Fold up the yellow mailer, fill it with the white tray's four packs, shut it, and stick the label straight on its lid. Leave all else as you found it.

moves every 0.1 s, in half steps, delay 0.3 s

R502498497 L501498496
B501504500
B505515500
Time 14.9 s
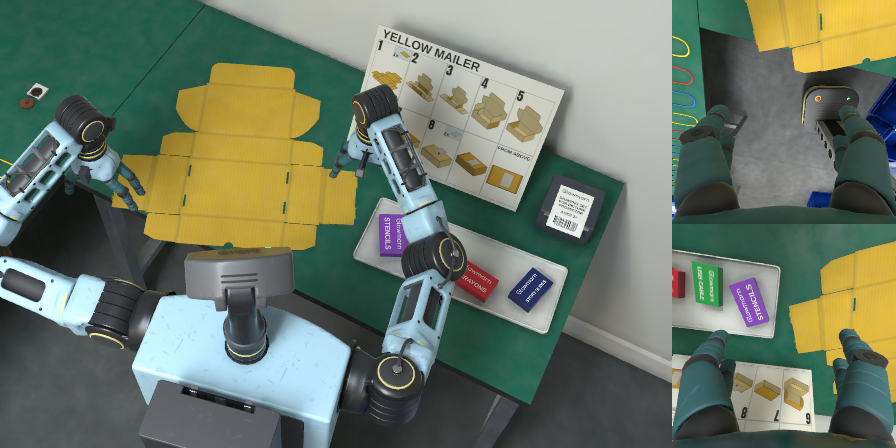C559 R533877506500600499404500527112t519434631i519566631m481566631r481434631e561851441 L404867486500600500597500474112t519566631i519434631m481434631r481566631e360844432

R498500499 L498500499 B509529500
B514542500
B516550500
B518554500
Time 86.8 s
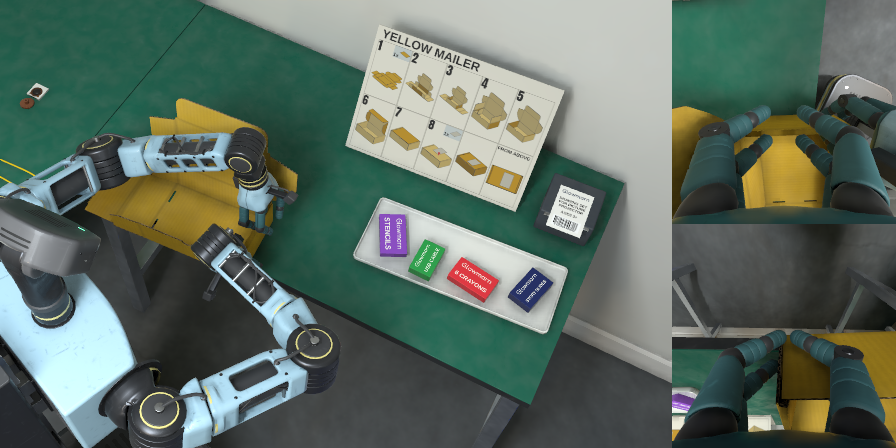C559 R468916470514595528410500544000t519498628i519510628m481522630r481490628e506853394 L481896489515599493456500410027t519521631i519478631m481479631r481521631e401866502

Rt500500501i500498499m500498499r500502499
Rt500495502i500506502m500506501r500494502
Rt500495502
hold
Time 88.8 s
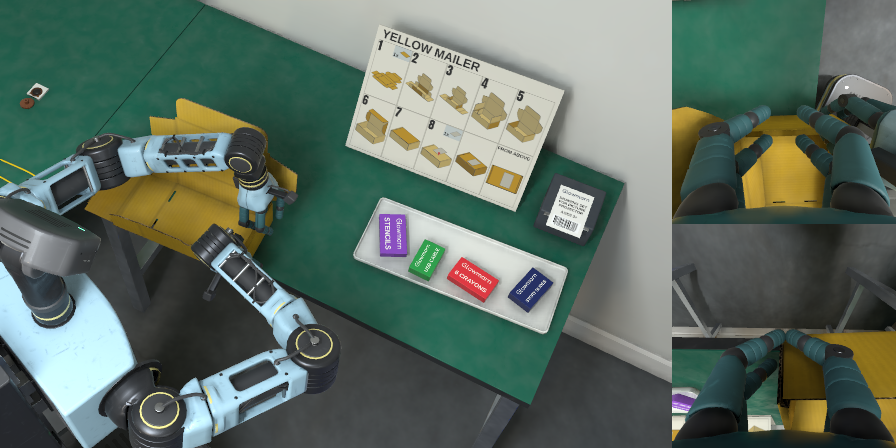C559 R468916470514595528410500544000t519494631i519508631m481526631r481484631e505853394 L481896489515599493456500410027t519521631i519478631m481479631r481521631e401866502

Rt500518490i500474483m500471488r500526486
Rt500511494i500484490m500485494r500514493
Rt500503498i500494496m500496498r500503498
Rt500500499i500500498m500501500r500498500
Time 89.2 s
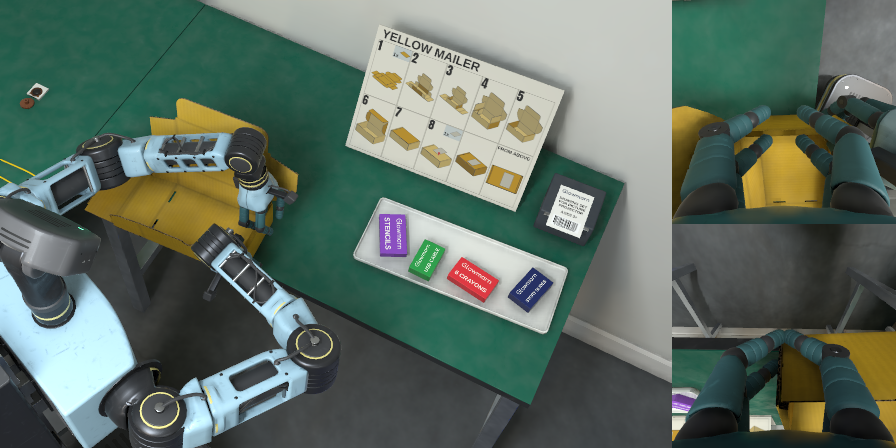C559 R468916470514595528410500544000t519496630i519506630m481518630r481491629e506853394 L482896489515599493456500410027t519521631i519478631m481479631r481521631e401866502

Rt500499500i500500499r500499501 L497498500502514501500t500511500i500490500m500489500r500511500
Rt500497501i500502500m500497501 L493498505506540502500t500512500i500488500m500488500r500512500
Rt500494501i500504501m500493501r500500501 L488498509512568501500i500490500
Rt500493501i500505501m500491501r500501501 L484498510514586501500
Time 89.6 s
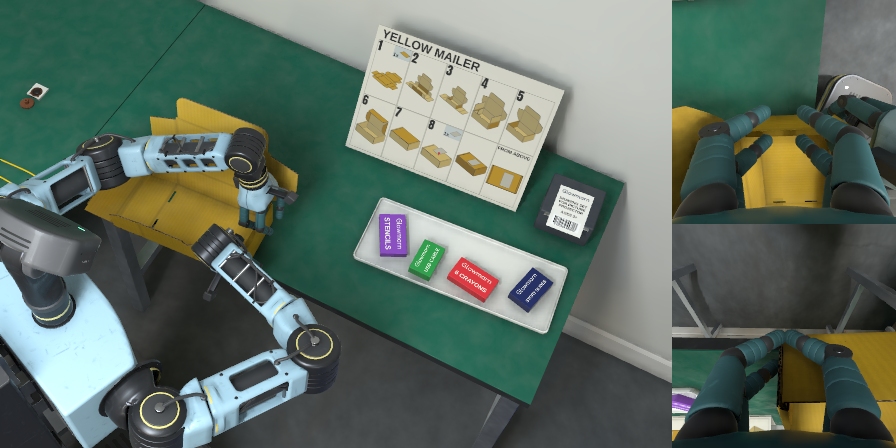C559 R468916470514595528410500544000t519494630i519508630m481520630r481488630e505853394 L481896489515599492453500411035t519526631i519475631m481475631r481525631e401866502

Ri500504501m500491500 L483498512516596502500
Rt500498500i500502500m500491499 L482498514516598502500
Rm500490498r500503500 L482498514515598504500
Rt500501500i500499500m500490498 L483498512516598502500
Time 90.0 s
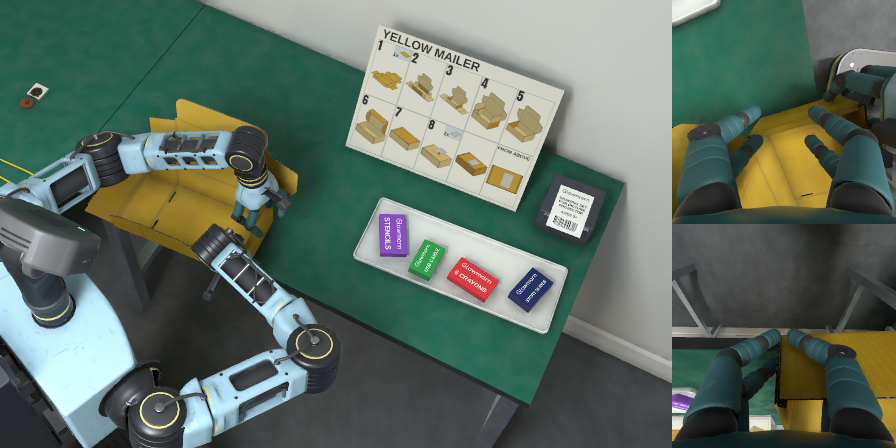C559 R468916470514595529410500544008t519488631i519512631m481517632r481487631e506853394 L480895491512599494425505434049t519533631i519468631m481468631r481533631e401864503

Rm500489497r500504499 L481498511518598504500
Rm500489497r500505499 L481498511518600504500e493478512
Rt500501500m500488496 L483500512516596505500e490478513
Rr500506498 L484506510515590504500
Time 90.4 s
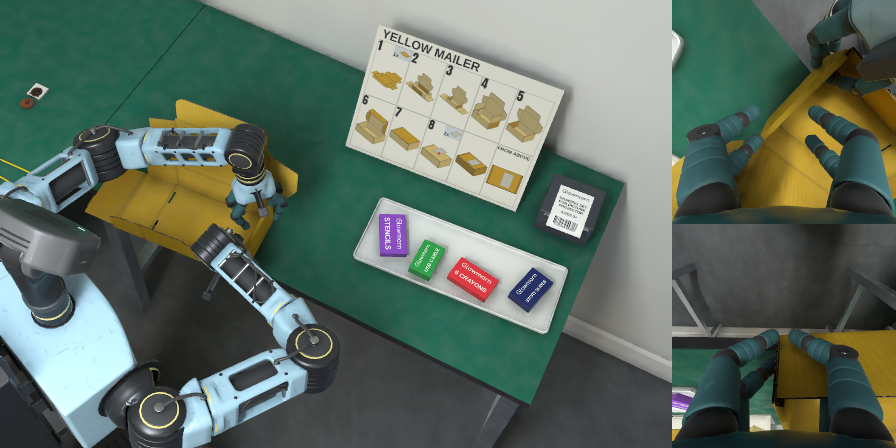C559 R468916470514595529410500544008t519488631i519512631m481515633r481486632e506853394 L477895493508600497402507481049t519533631i519468631m481467631r481533631e400862504

Rm500487496r500507498 L487520507512574504500
Rm500487495r500508497 L491540505509548502500
Rm500486495 L496560502504526501500
Rr500509497 L497572500
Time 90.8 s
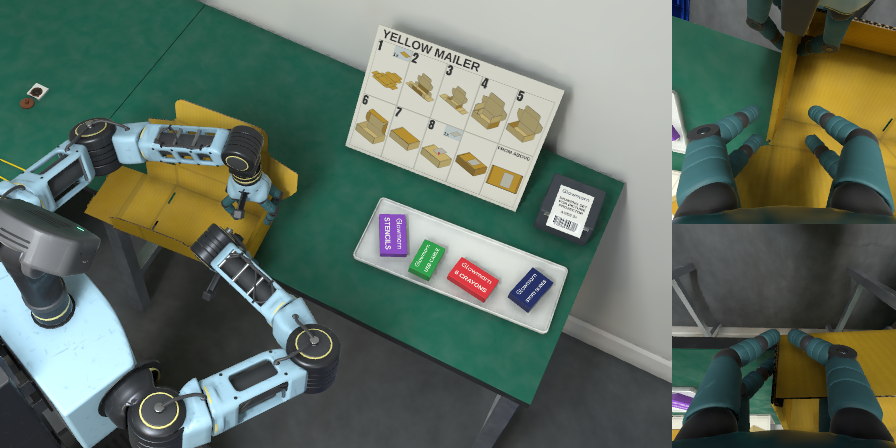C559 R468916470514595529410500544006t519489631i519512631m481514633r481486632e506853394 L474896495506600502404505529049t519533631i519467631m481467631r481533631e398859506

Rm500485494 L498566499
Rr500510497 L498546499
Rm500484493r500511496
hold
